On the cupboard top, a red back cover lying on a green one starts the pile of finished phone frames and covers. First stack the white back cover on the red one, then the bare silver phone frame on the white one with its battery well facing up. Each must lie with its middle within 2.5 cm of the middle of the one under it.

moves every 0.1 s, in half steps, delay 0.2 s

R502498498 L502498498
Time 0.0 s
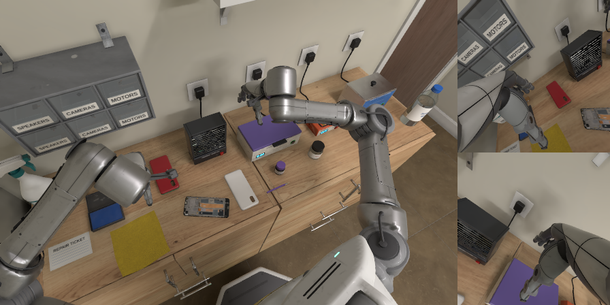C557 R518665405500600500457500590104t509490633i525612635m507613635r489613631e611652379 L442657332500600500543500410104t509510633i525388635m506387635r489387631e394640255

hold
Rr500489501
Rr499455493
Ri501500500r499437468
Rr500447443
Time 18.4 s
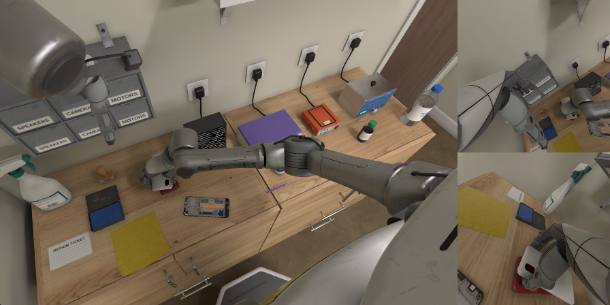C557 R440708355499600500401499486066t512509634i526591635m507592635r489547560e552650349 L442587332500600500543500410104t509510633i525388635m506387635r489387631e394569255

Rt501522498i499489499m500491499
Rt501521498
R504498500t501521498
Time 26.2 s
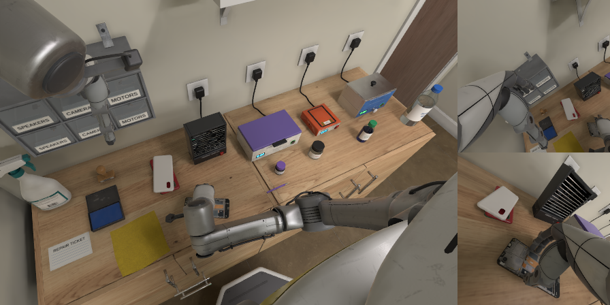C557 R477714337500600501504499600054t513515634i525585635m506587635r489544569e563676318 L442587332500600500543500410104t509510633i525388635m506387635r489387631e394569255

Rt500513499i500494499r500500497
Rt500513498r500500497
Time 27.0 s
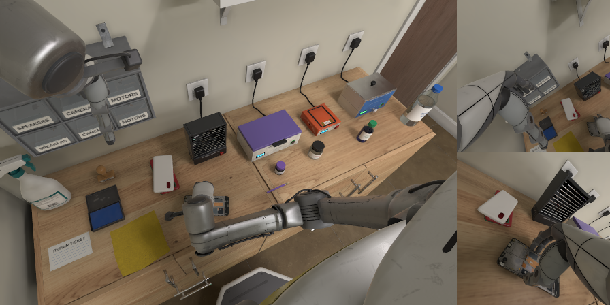C557 R477710337500600501503499600054t513516634i526584635m507587635r489545562e563676319 L442587332500600500543500410104t509510633i525388635m506387635r489387631e394569255

R452464516500452500500t500513498r500501499e488468552
R449480512500450500500t500512498e493470547
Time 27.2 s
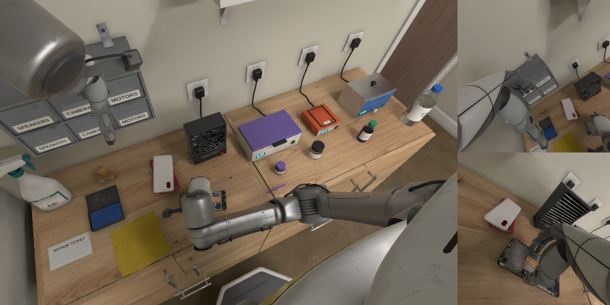C557 R473703339500600501492499600054t513516634i526584635m507587635r489545561e561673323 L442587332500600500543500410104t509510633i525388635m506387635r489387631e394569255

R451492512500450502500t500512498e497470547
R455496511500450502500t500512499e499470544
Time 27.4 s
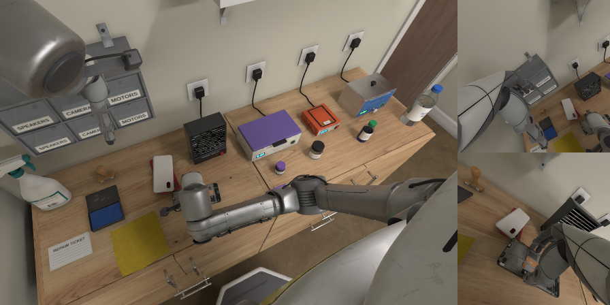C557 R467700341500600501474499596054t513516634i526584635m507587635r489546560e560670328 L442587332500600500543500410104t509510633i525388635m506387635r489387631e394569255

R460498517500450502500t500513499e503470546
R460498521498450502500t500513499e503468546
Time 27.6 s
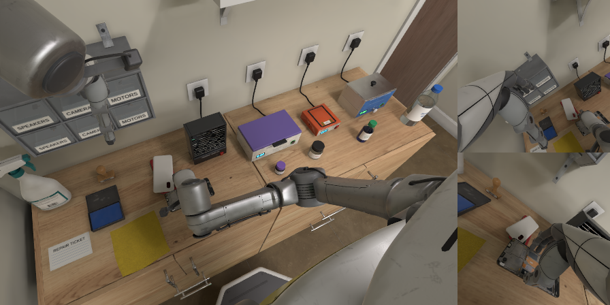C557 R462700342500600502457499590054t513516634i526584635m507587635r489546560e559667333 L442587332500600500543500410104t509510633i525388635m506387635r489387631e394569255

R463498527498452502500t500513498e504464548
R465496530498452502500t500513498
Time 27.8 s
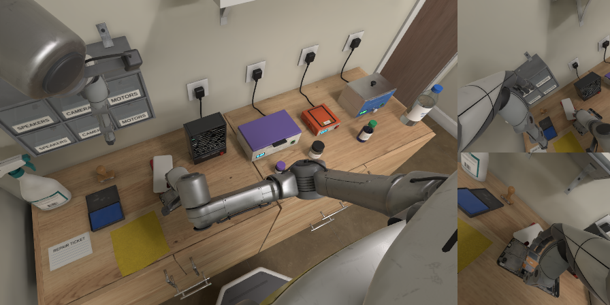C557 R457700344500600502441499581054t513516634i526584635m507587635r489546560e559664338 L442587332500600500543500410104t509510633i525388635m506387635r489387631e394569255

R468498534500450502500t500513498
R470498538498450502500t500513498
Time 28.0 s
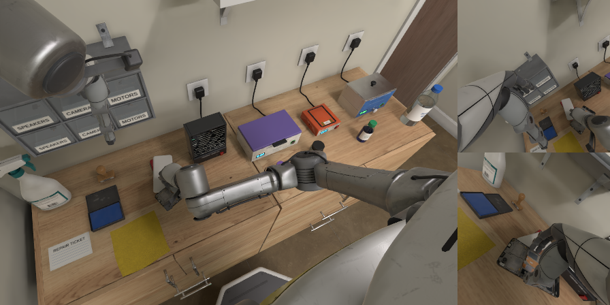C557 R454700346500600501431499572054t513516634i526584635m507587635r489546560e559660343 L442587332500600500543500410104t509510633i525388635m506387635r489387631e394569255

R469498544498450502500t500513499
R467500548498452502500t500513499
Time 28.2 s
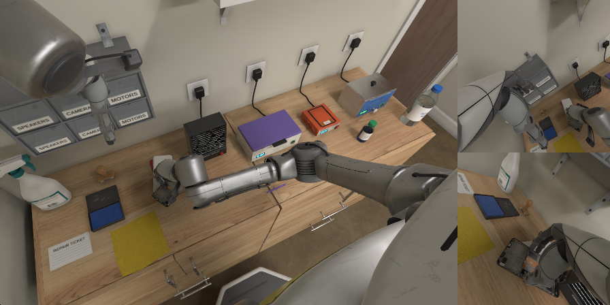C557 R449700351500600501416499554054t513516634i526584635m507587635r489546560e559656347 L442587332500600500543500410104t509510633i525388635m506387635r489387631e394569255

R464504553500454502500t500513499
R462508553498460502500t500512498
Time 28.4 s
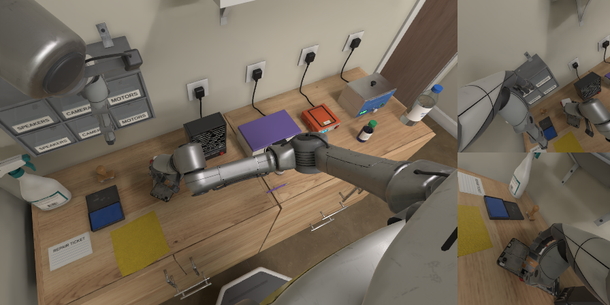C557 R445700355500600501408500538054t513516634i526584635m507587635r489546560e558650352 L442587332500600500543500410104t509510633i525388635m506387635r489387631e394569255

R470512540498476504500t500512498e465460510
R483514524t500512498
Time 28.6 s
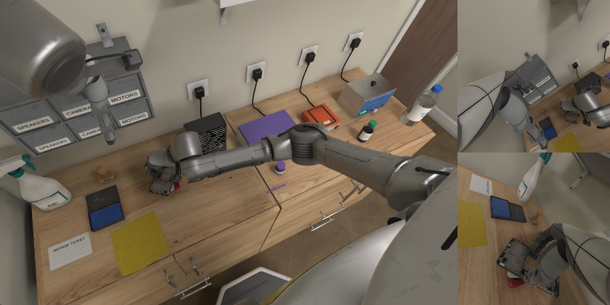C557 R441701361500600501403500522054t513516635i526584635m507587635r489546560e556645355 L442587332500600500543500410104t509510633i525388635m506387635r489387631e394569255

R495510511t500513498
R500502502t500513499
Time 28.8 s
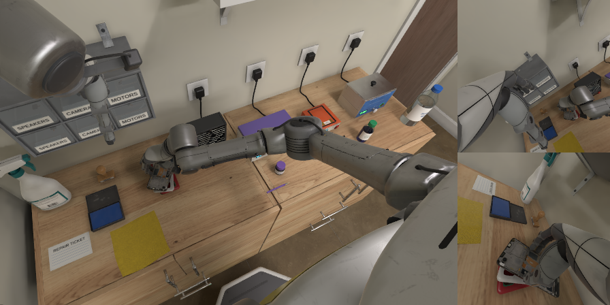C557 R438703365499600500401499515054t513516634i526584635m507587635r489546560e552640357 L442588332500600500543500410104t509510633i525388635m506387635r489387631e394569255

Rt500513499
Rt500513499
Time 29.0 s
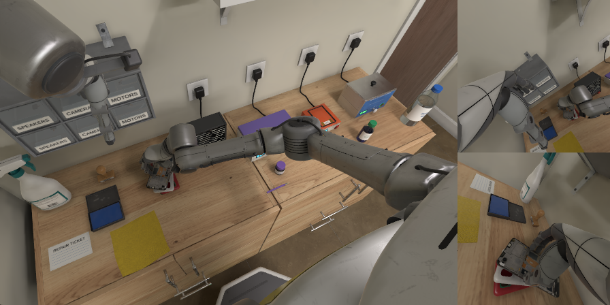C557 R437704366499600500401499516054t513516634i526584635m507587635r489546560e550639356 L442587332500600500543500410104t509510633i525388635m506387635r489387631e394569255

Rt500512498
R504506500t500512498
R504512500t500512498
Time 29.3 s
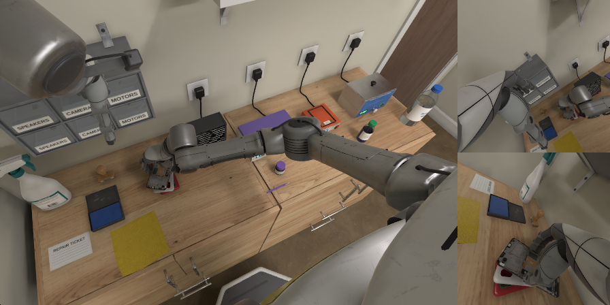C557 R437704366498600500401498516054t513516635i526584635m507587635r489546560e550640356 L442587332500600500543500410104t509510633i525388635m506387635r489387631e394569255

R504514500t500513498
R504512500502498500500t500513499
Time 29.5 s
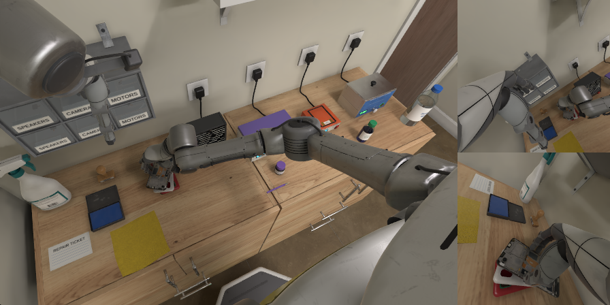C557 R437704366498600500401498516054t513516634i526584635m507587635r489546560e550640356 L442587332500600500543500410104t509510633i525388635m506387635r489387631e394569255

R504510500t500513499
R504506498500500500500t500513499
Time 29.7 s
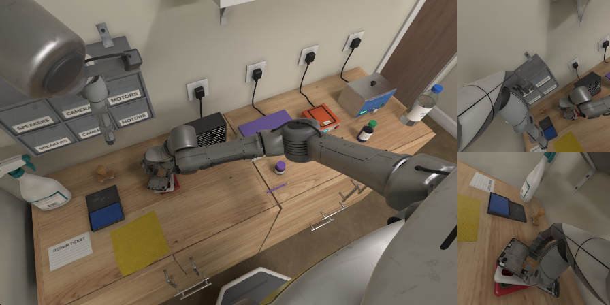C557 R437706366498600500401498516054t513516634i526584635m507587635r489546560e550641355 L442587332500600500543500410104t509510633i525388635m506387635r489387631e394569255

R504502498t500513498
R502500500t500512498
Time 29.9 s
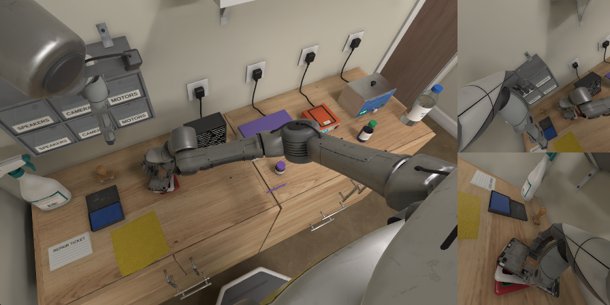C557 R437707366498600501401498515054t513516634i526584635m507587635r489546560e550641355 L442587332500600500543500410104t509510633i525388635m506387635r489387631e394569255

Rt500512498
Rt500513498
